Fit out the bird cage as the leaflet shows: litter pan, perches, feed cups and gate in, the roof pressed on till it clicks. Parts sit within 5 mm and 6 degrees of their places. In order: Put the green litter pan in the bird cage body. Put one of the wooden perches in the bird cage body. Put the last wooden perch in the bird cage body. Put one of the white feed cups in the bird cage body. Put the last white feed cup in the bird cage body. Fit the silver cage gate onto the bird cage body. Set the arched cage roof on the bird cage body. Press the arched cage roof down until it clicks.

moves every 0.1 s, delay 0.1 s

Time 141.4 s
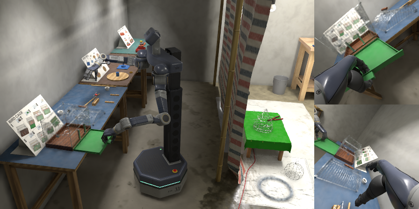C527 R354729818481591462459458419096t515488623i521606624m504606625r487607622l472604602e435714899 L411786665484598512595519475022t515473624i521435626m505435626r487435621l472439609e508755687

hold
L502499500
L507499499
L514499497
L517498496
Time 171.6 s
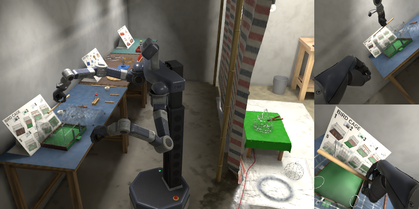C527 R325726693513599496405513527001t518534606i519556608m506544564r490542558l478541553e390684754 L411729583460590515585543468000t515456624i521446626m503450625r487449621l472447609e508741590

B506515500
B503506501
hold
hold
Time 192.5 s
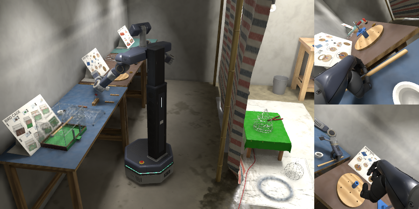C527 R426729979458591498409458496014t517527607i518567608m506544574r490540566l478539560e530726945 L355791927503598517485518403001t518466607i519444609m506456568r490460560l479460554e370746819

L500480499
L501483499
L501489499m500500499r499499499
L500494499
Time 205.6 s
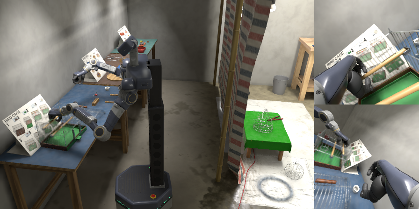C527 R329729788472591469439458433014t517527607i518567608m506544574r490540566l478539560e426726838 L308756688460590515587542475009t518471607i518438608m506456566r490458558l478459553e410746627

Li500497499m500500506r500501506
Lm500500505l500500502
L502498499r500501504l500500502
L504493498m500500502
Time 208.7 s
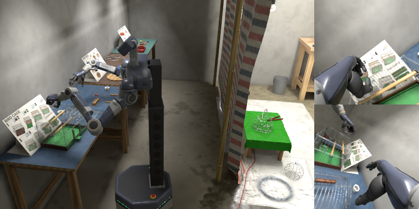C527 R328730788473591470438459433093t515493624i523600626m506601626r490540566l478539560e425726838 L312726685460590515587543475009t518470606i518435607m506457574r490459566l478461559e400731622

R475523489506508493500t500505500i501496500m500496500 L519496464499505500500e525501477
R471527486506509491500t500504500i500498500m500497500 L523495458500506500500
R468529486507510491500t500504500i500497500m500497500r500500499l501500499 L524494456500507500500
R467530487507510491500t500501500i500499500m500498500r500499500l501500500e463484489 L525494456500507499500
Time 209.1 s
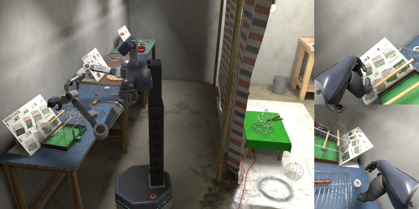C527 R316741783481596480426473439077t515501624i524592625m506593625r490540566l478539560e416721836 L320724670461590517584543468009t518470606i518435607m506457574r490459566l478461559e411733613

R466529487507510491500r500499500 L525494457500507499500
R466530488507511491500r500500501 L524494457500508500500
R467530487507511491500 L524495456500508500500
R468529488507510491500 L524497455499508500500e524499490
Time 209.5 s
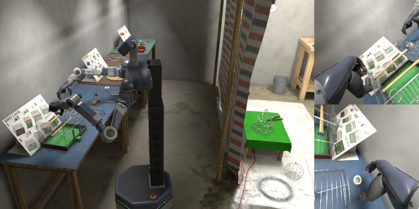C527 R302755778494600493414491449075t515502624i524592625m506592625r490540566l479539560e399715830 L331722651463590521580543458009t518470606i518435607m506457574r490459566l478461559e425735606

R471526489507509492500 L524498456499509500500
R478521491505507494500 L522502460500509500500
R486513495503505496500 L519510467500507499500
R492508498502503498500 L514515478500504499500
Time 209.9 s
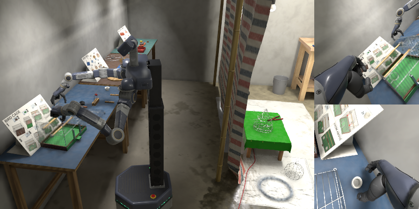C527 R290766774505600501409505460075t515502624i524592625m506592625r490540567l479539560e384713816 L341722632465590525574543448009t518470606i518435607m506457574r490459566l478461559e434736604

L507516491500502500500
R500501500 L502512499499502500500
L500506501
hold
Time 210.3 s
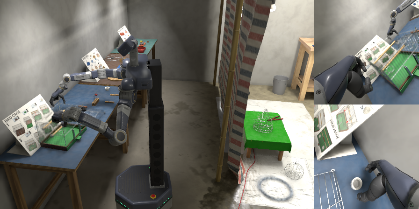C527 R289767773506600502408507461075t515502624i524592625m506592625r490540567l479539560e381713813 L343728628466590526572543445009t518470606i518435607m506457574r490459566l478461559e438740605

hold
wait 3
L501500501
L501500502
hold
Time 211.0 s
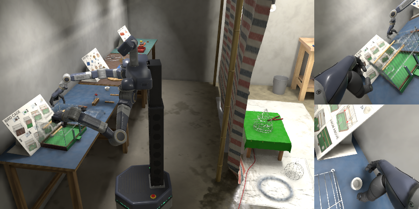C527 R289767773506600502408507461075t515502624i524592625m506592625r490540567l479539560e381713813 L343729628466591526572542445009t518470606i518435607m506457574r490459566l478461559e438740605

hold
hold
R500508502
R499516503501501500500e498504495
R500520502e498505495
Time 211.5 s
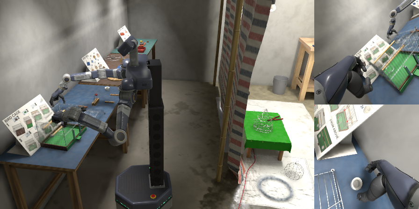C527 R288769774506600502408507461075t515502624i524592625m506592625r490540567l479539560e381714812 L343729629466591526572542445009t518470606i518435607m506457574r490459566l478461559e438740605

R500520501
R500520501
R501517501
R502514501
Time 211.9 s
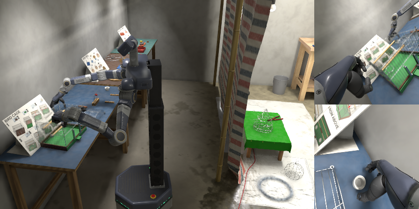C527 R288778774506600503408507462075t515502624i524592625m506592625r490540567l479539560e381717810 L343729629466591526572542445009t518470606i518435607m506457574r490459566l478461559e438740605

R501511500
R501510500
R501508500
R501504500
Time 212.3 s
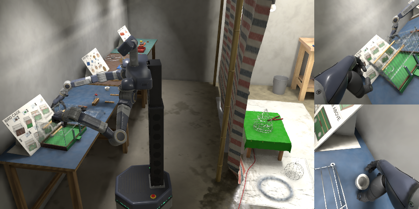C527 R288784774506600503408507462075t515502624i524592625m506592625r490540567l479539560e381720809 L343729629466591526572542445009t518470606i518435607m506457574r490459566l478461559e438740605

hold
hold
Rt500504500i500496500m500496500
Rt500512500i500488500m500488500
Rt500512500i500488500m500488500
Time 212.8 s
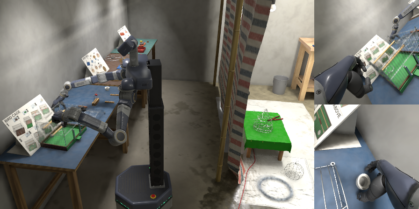C527 R288785774506600503408507462074t515502624i524591625m506591625r490540567l479539560e381721809 L343729629466591526572542445009t518470606i518435607m506457574r490459566l478461559e438740605

Rt500511500i500488500m500488500
Rt500510500i500488500m500488500
Rt500509500i500495500m500495500
Rt500498500i500499500m501500500
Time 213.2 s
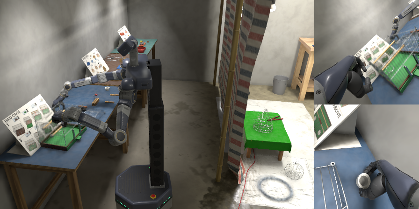C527 R288785774506600503408507462046t515515625i524576626m506575625r490540567l479539560e381721809 L343729629466591526572542445009t518470606i518435607m506457574r490459566l478461559e438740605

Rt500503499i499498499m500499499r500500499l500500499
Rt501508499i499495499m500496499r500500497l500500497
Rt501512498i499494499m500495498
R501498501r500500497l501500497
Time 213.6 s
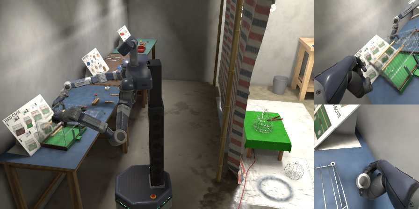C527 R288785774506600503408507462045t515515624i524575625m506574625r490540565l479539559e381721809 L343729629466591526572542445009t518470606i518435607m506457574r490459566l478461559e438740605

R501493501t501512498i500493499m500494499r500500497l501501497
R501487500r500500497
R501481500r500500497l500500498
R501476501i499493499r500500497l500500498
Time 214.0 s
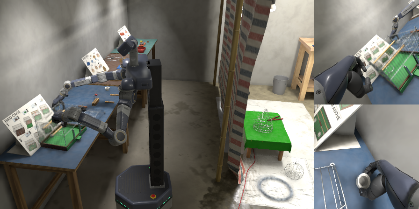C527 R288782774506600503408507462043t515516624i524575625m506574625r490540561l479540555e381720809 L343729629466591526572542445009t518470606i518435607m506457574r490459566l478461559e438740605

R502478500e497487503
R502483500r500501497l500501498
R501490500
R500495501
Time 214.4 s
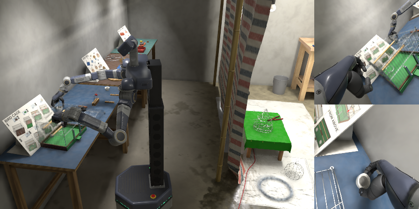C527 R288774774506600503408507462043t515516624i524575625m506573625r490540558l479540553e381715812 L343729629466591526572542445009t518470606i518435607m506457574r490459566l478461559e438740605

R501498500r500501499l500501499
hold
hold
Rr499501499
R501497501
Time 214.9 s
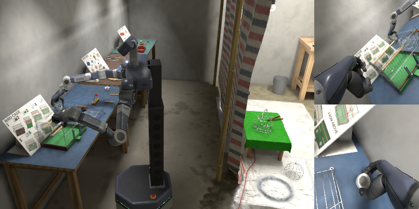C527 R288772774506600503408507462043t515516624i524575625m506573625r490541557l478542551e381714812 L343729629466591526572542445009t518470606i518435607m506457574r490459566l478461559e438740605

R501487501500499500500
R501475500500498500500
R502461500499497500500
R502451499499496500500e495476501
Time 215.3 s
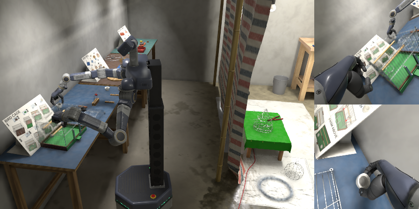C527 R288765774506600503409507460043t515516624i524575625m506573625r490542556l478542551e381712812 L343729629466591526572542445009t518470606i518435607m506457574r490459566l478461559e438740605

R505449495500496500500e496473501
R510450489500495500500e496476500
R517456480500495499500e501479502
R523463473500496499500
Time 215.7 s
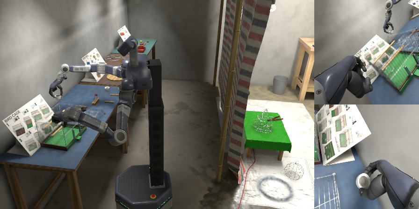C527 R291743771506600503412507454043t515516624i524575625m506573625r490542556l478542551e380702814 L343729629466591526572542445009t518470606i518435607m506457574r490459566l478461559e438740605

R527471467500495500500
R530477463500494500500
R531481461500494500500e499490498
R532484460500495499500e498487496 L501499500
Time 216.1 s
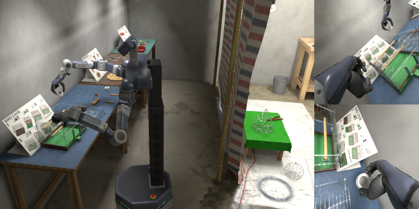C527 R303731756506600504415507447043t515516624i524575625m506573625r490542556l478542551e381695815 L343729629466591526572542445009t518470606i518435607m506457574r490459566l478461559e438740606

R533487460500495499500e496489494
R533488459499495500500e494492491
R533489459499496500500e494492490
R533490460500496499500e492490486
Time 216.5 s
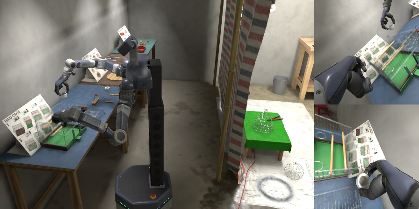C527 R317726737505600504420507441043t515516624i524575625m506573625r490542556l478542551e380690813 L343729628466591526572542445009t518470606i518435607m506457574r490459566l478461559e438740606

R532489460500495500500e491490484
R533490459500494500500e490490481
R533491459500494499500e490491480
R533494460499494499500e490492478
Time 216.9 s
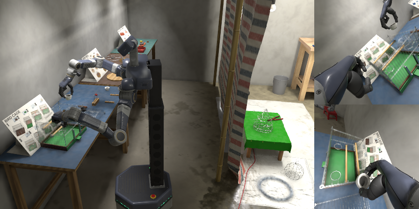C527 R331721719505600505425508435043t515516624i524575625m506573625r490542556l478542551e377685807 L343729628466591526572542445009t518470606i518435607m506457574r490459566l478461559e438740605

R530501464499495500500
R525508470500497500500
R515514483500498500500
R505515496
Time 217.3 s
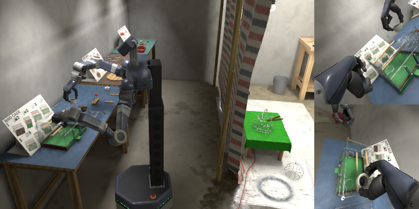C527 R343723704505600506429508430043t515516624i524575625m506573625r490542556l478542551e373683797 L343729628466591526572542445009t518470606i518435607m506457574r490459566l478461559e438740605

R501510502499499500500
R501504502
R501501501
hold
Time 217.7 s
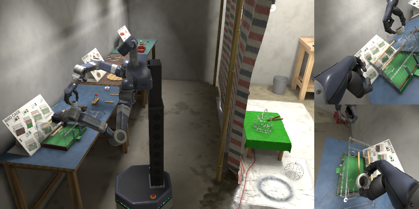C527 R343727704505600505430507429043t515516624i524575625m506573625r490542556l478542551e372686797 L343729628466591526572542445009t518470606i518435607m506457574r490459566l478461559e438740605

hold
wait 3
R501499502
hold
hold
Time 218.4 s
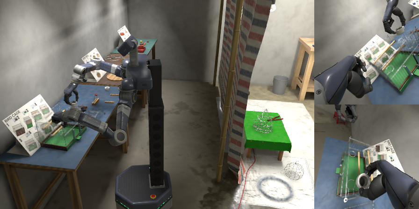C527 R343727704505600505430507429043t515516624i524575625m506573625r490542556l478542551e372686797 L343729628466591526572542445009t518470606i518435607m506457574r490459566l478461559e438740605

hold
R501509502
R501519502501499500500t502512499r500501500
R501527502e499511501
R501532501e499513501
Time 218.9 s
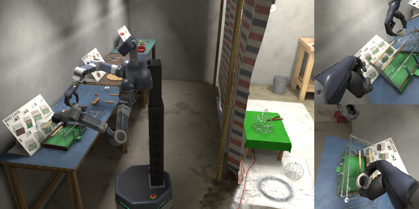C527 R343733704505600506430508429043t516516624i524575625m506573625r490542556l478542551e372688798 L343729628466591526572542445009t518470606i518435607m506457574r490459566l478461559e438740605

R501535501e499517501
R502533501e500517503
R502526502
R501519501
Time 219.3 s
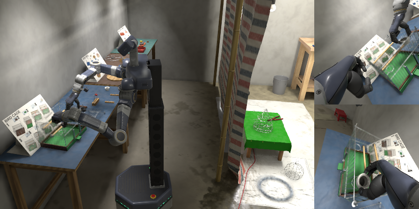C527 R343748704505600506430508429043t516516624i524575625m506573625r490543556l478542551e372695798 L343729628466591526572542445009t518470606i518435607m506457574r490459566l478461559e438740606

R501514501
R501511501
R501510501
R501509501
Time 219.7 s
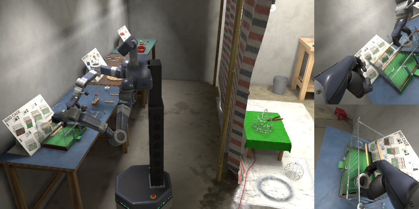C527 R343754704505600506430508429043t516516624i524575625m506573625r490543556l478542551e372699798 L343729628466591526572542445009t518470606i518435607m506457574r490459566l478461559e438740605

R501508501t500512498
R501508501
R501505501
hold
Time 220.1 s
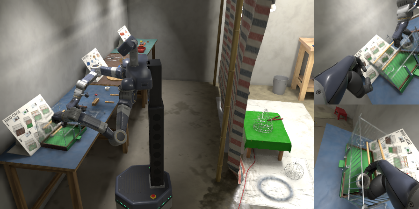C527 R343758704505600506430508429043t516516624i524575625m506573625r490543556l478542551e372701798 L343729628466591526572542445009t518470606i518435607m506457574r490459566l478461559e438740605

hold
Rt500509499i500495500m500496499
Rt500503500i500498500m500499500
Rt500499500i500501500m500501500
Rt500498500i500502500m500502500
Rt500497500i500503500m500503500
Rt500496500i500504500m500504500
R501500501t500496500i500506500m500507500r500499502l500499501
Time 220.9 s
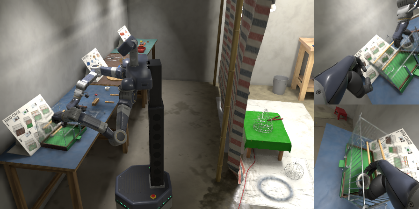C527 R343758704505600506430508429048t516513624i524577626m506576626r490543556l478542551e372702798 L343729628466591526572542445009t518470606i518435607m506457574r490459566l478461559e438740605

Rt499498500r500498506l501498505
Rt499500500r500499504l500499504
Ri499501500r500499503l500499503
R501498501r500500502l500500502
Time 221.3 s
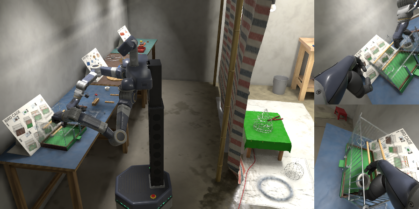C527 R343758704505600506430508429058t515510624i524583626m506582626r490541561l478540555e372702798 L343729628466591526572542445009t518470606i518435607m506457574r490459566l478461559e438740605

R501492501e500494501
R501485501r500500502l501500502e499489499
R501481501r500500502 Le500499498
R501477501r500500502l500500502
